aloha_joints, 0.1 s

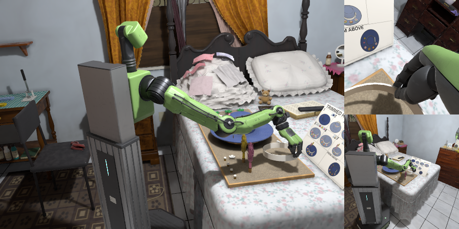R joints 33 45 55 -89 86, 457 -656 107, 8 -3 -100, -35 -94 0, 0, tips 15 43 124, 23 54 125, 6 53 125, -10 43 56. Torso joints 610. Base. Camera -912 -1098 872, 69 62 -36, 65 -76 -7
[0.570, 0.793, 0.953, -1.545, 1.505, 0.00, 0.015, 0.043, 0.124, 0.023, 0.054, 0.125, 0.006, 0.053, 0.125, -0.010, 0.043, 0.056, 0.610, 0.000, 0.000, 0.000]

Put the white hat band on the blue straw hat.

[0.571, 0.793, 0.951, -1.543, 1.505, 0.00, 0.017, 0.064, 0.115, 0.021, 0.044, 0.120, 0.006, 0.043, 0.119, -0.010, 0.042, 0.056, 0.637, 0.000, 0.000, 0.000]
